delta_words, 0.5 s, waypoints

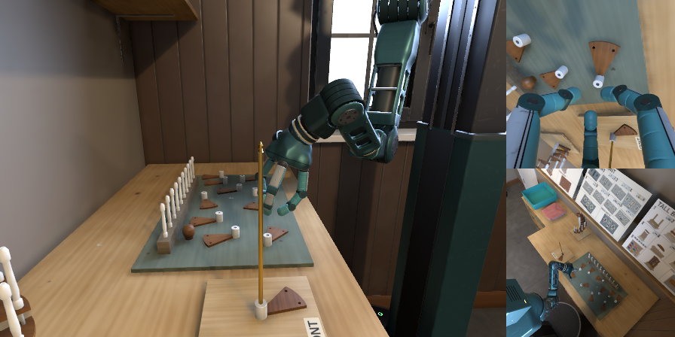R 36 245 555, -32 94 -12, 64 12 -76, 31, tips 0 -24 152, 21 12 153, -21 12 153. Base. Camera 337, 0 28 96, 100 1 0

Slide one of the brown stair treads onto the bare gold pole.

R left 7 down 32 near 12 tipaway 4 ccw 1 tipright 4 open 1t500500500i500500500m500500500 B500500500
